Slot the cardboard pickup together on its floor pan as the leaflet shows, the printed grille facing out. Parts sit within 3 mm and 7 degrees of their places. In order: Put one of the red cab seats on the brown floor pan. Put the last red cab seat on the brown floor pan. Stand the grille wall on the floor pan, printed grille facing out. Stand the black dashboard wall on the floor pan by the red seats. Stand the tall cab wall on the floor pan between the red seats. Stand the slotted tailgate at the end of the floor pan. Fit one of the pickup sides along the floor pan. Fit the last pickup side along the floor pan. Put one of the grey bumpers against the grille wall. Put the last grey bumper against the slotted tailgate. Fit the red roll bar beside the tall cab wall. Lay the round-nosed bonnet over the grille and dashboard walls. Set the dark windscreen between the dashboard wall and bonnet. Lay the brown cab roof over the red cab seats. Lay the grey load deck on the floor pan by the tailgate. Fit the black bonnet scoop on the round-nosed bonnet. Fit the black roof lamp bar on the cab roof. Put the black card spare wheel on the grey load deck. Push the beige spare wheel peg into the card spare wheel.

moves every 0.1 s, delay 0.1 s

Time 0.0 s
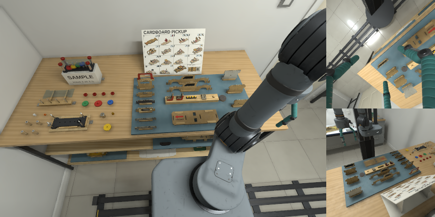C557 R606638334499600499400499493128e564536304

hold
R500503500
R500510500e500509500
R500518500e500518500
R500522500e500522500
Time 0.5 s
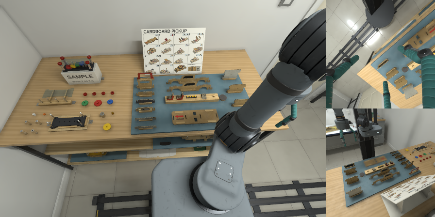C557 R606639334499600499400499493128e564536305

R500521500e500521500
R500517500e498520499
R500509500e498513499
hold
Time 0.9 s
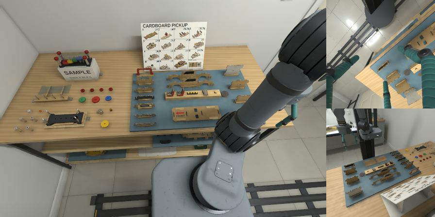C557 R606638333499600499400499494128e564536304

R500500500
hold
hold
R493499505500500500460
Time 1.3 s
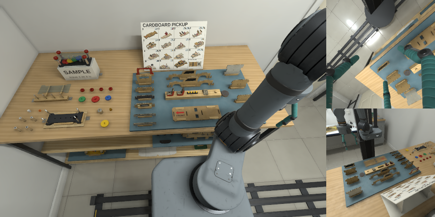C557 R606638334499600499400499493128e564536304

R484498511500500501460
R472500518500500501460
R463504525500500501460
R455508531500500502460
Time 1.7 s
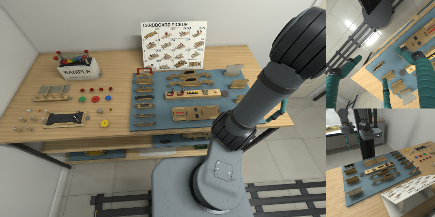C557 R595638341498600499400498494106e558536307

R450510533500500503460
R448511534500500503460
R448512534500500503460
R449513534501500503460
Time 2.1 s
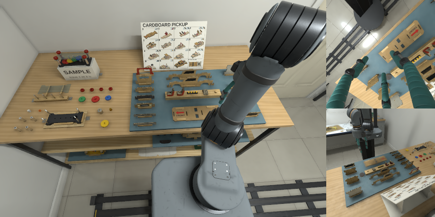C557 R572643356495600498400495494070e551537315

R449513534501499503462
R450513534
R449514534501500502500
R449515534501500503500
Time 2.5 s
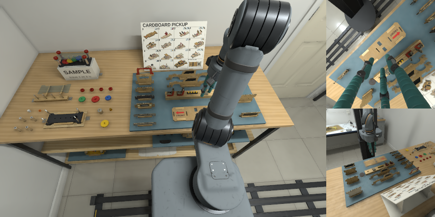C557 R550649370492600497401492493034e543540327

R450515534501500503500
R450516534501500503500
R451517534501500503500
R455517530501500503500
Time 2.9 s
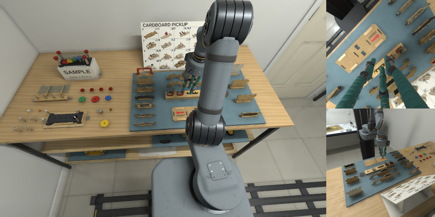C557 R528657385489599497401489493032e533547341

R462516525
R476514517502500502500
R488513509
R497507504
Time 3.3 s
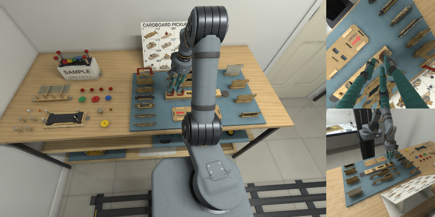C557 R516663392487599497401487493032e527553349

R500502502
hold
hold
hold
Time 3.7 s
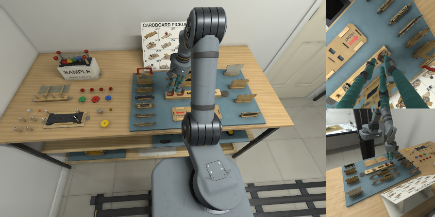C557 R515664393486599498401486493032e527553349

hold
hold
hold
R502507501500501499500
R503514501
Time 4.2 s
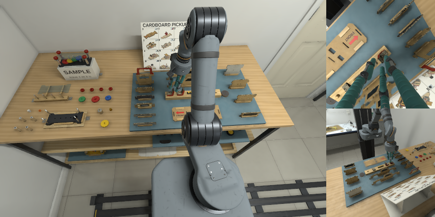C557 R516664393486599498401486493032e527553349

R501516501
R499514500
R499508500
hold
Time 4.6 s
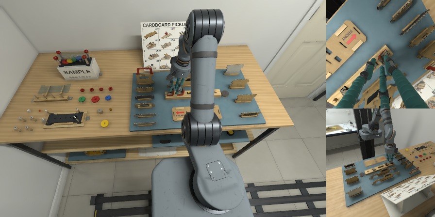C557 R516671393487599498401487494032e527556352

hold
R500499500500500500481
hold
hold
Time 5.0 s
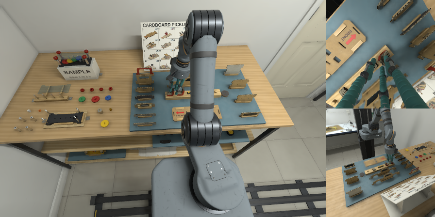C557 R516671393487599498401487494025e527556352

hold
hold
hold
hold
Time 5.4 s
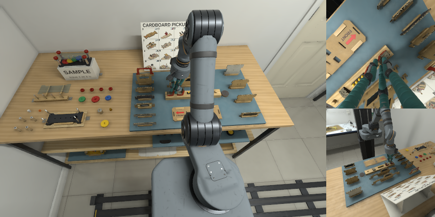C557 R516671393487599498401487494016e527556352

hold
R500492500
R502484499
R511481492
R523483484
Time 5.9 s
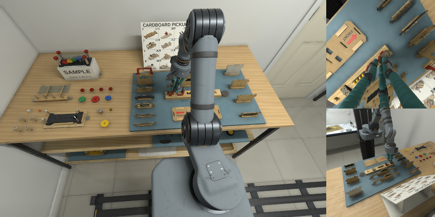C557 R517666392487599499401487494016e528553348

R537488476
R546495470
R549501467
R549506467499499499500
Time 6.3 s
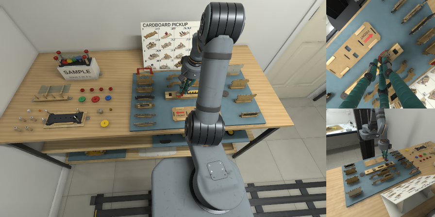C557 R533662381487599499401486494016e540546340

R544511470
R537515475
R523517484
R510516493
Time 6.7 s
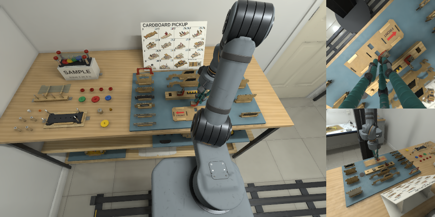C557 R551667369487599499401487493016e550546339

R503510498
hold
hold
hold
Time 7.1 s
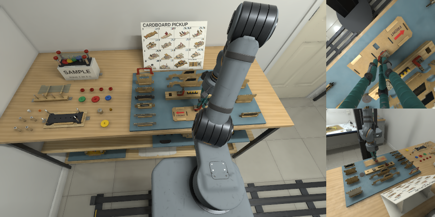C557 R553670368487599498401487493016e551547340

hold
hold
hold
hold
hold
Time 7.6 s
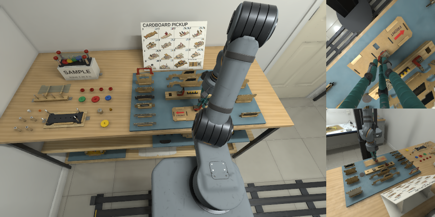C557 R553670368487599498401487493016e551547340

R499501500
R498503500
R498504500
R499504500500500499500
R500504500
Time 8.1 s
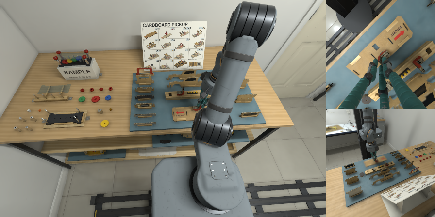C557 R552672368488599498401488493016e551548341

R500504500
R500503500
R500503500
R499504500
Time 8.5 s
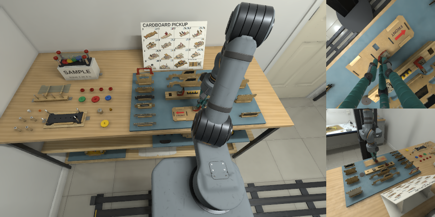C557 R552673368488599498401488493016e551549342

R500504500
R500503500
hold
hold
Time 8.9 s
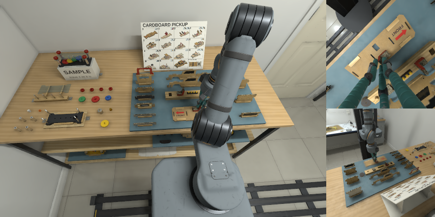C557 R552675368488599498401488493016e551549343

R500501500500500500510
R500501500500500500509
hold
hold
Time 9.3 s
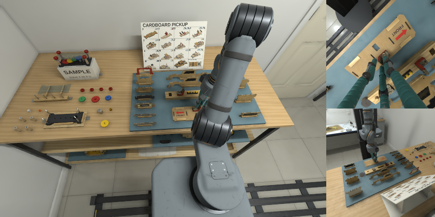C557 R552675368488599498401488493026e551549343

hold
hold
R501495500
R501489500
R502485501
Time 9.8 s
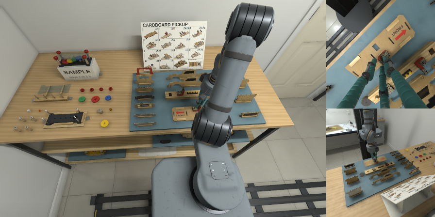C557 R552672368488599498401488493026e551548341

R500483502500500500507
R492481513
R482479525
R471482536500500501500
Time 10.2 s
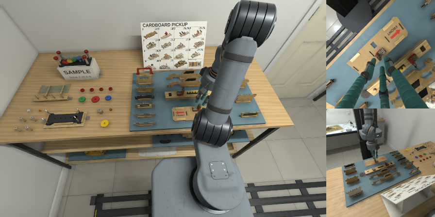C557 R549664374488599498401488493033e547545339

R465487543
R466494543
R470500537
R480507523
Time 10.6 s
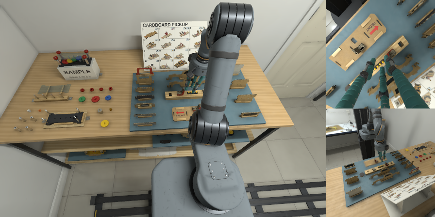C557 R535661391488599498401488493032e539551347

R489511511
R497508504
hold
hold
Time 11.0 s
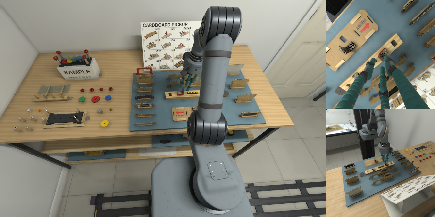C557 R532664394488599498401488493032e537553350

hold
R500500500
hold
hold
R498507499
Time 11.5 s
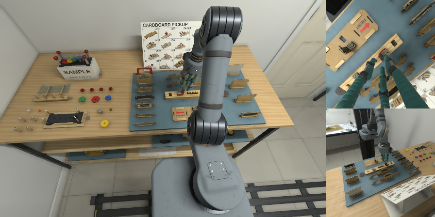C557 R532664394487599498401487493033e537553350

R497514499500501500500
R497516499
R498514500
R500508500
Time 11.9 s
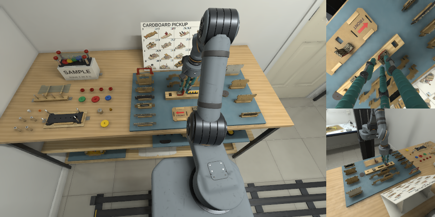C557 R531670394487599498401487494032e537556353

hold
hold
R500500500500500500481
hold
hold
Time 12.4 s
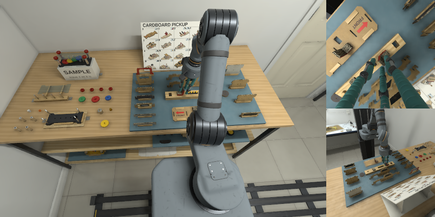C557 R531671394487599498401487494028e537556353

hold
hold
hold
hold
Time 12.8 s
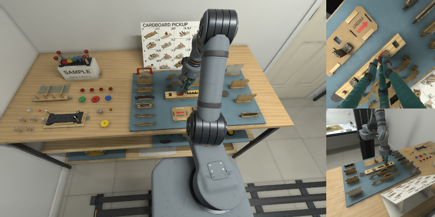C557 R531671394487599498401487494017e537556353

hold
R500491500
R500483498
R505480491
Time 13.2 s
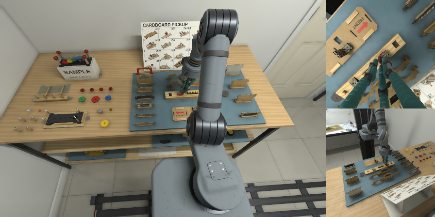C557 R531668394487599499401487494017e537554351

R511480481
R519481470
R523483462499499501500
R526488457
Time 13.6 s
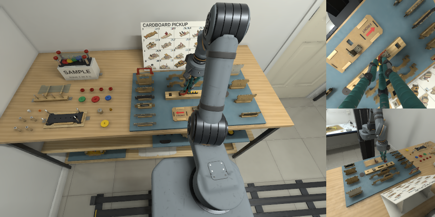C557 R537659384487599500401487494017e541545339

R527493455
R527501456
R526509458
R520520469
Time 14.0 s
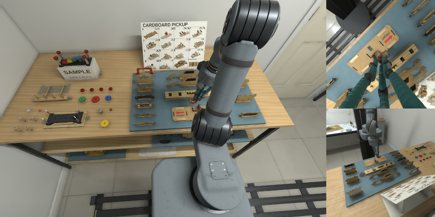C557 R548658365486599499401486493017e547540328

R512527482
R505525492
R501518498
R500512499
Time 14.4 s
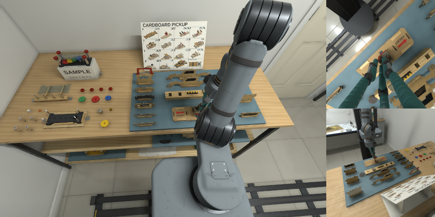C557 R553668357486599498401486493016e552543333

R500508499
hold
hold
hold
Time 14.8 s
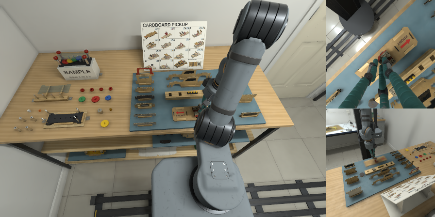C557 R553671357486599498401486493016e553544335

hold
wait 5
R500502500
R500504500500500499500
R499505500499501498500
